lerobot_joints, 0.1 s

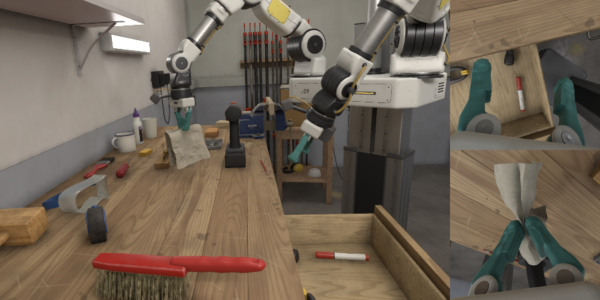R joints 22 45 3 92 -3 43 -22, 490 -335 1054, 0 0 -100, 8 -100 0, 2. L joints 31 49 41 126 -22 6 -54, 401 44 1013, 14 -45 -88, -95 -31 0, 72. Torso joints 836. Camera 1056 519 1238, -63 -73 -25, -75 66 -5
{"right_j1.pos": 22.4, "right_j2.pos": 45.0, "right_j3.pos": 3.2, "right_j4.pos": 91.8, "right_j5.pos": -3.4, "right_j6.pos": 43.1, "right_j7.pos": -22.0, "right_grip.pos": 3, "left_j1.pos": 31.1, "left_j2.pos": 49.1, "left_j3.pos": 40.7, "left_j4.pos": 125.5, "left_j5.pos": -22.0, "left_j6.pos": 6.1, "left_j7.pos": -54.1, "left_grip.pos": 100, "t1.pos": 836.3}

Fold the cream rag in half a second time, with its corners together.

{"right_j1.pos": 22.4, "right_j2.pos": 45.0, "right_j3.pos": 3.1, "right_j4.pos": 91.8, "right_j5.pos": -3.3, "right_j6.pos": 43.1, "right_j7.pos": -22.0, "right_grip.pos": 0, "left_j1.pos": 31.1, "left_j2.pos": 49.1, "left_j3.pos": 40.6, "left_j4.pos": 125.6, "left_j5.pos": -22.0, "left_j6.pos": 6.1, "left_j7.pos": -54.1, "left_grip.pos": 100, "t1.pos": 836.3}
